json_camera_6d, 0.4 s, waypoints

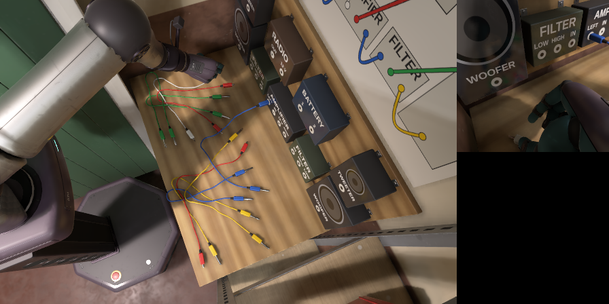R -47 -298 964, 25 -32 91, 90 43 -10, 12, tips 15 28 124, 15 66 125, 7 43 74, -10 40 66, -21 39 60. Base. Camera 892, 4 -30 -95
{"arm": {"position": [-0.047, -0.298, 0.964], "rotation": [0.357, -0.848, -0.392, 0.899, 0.426, -0.101], "gripper": 0.012, "thumb": [0.015, 0.028, 0.124], "index": [0.015, 0.066, 0.125], "middle": [0.007, 0.043, 0.074], "ring": [-0.010, 0.040, 0.066], "little": [-0.021, 0.039, 0.060]}, "base": [0.000, 0.000, 0.000]}

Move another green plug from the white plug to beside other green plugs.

{"arm": {"position": [-0.082, -0.202, 0.865], "rotation": [0.135, -0.915, -0.381, 0.989, 0.150, -0.010], "gripper": 0.012, "thumb": [0.014, 0.028, 0.124], "index": [0.015, 0.066, 0.126], "middle": [0.006, 0.043, 0.074], "ring": [-0.010, 0.040, 0.067], "little": [-0.021, 0.039, 0.060]}, "base": [0.000, 0.000, 0.000]}
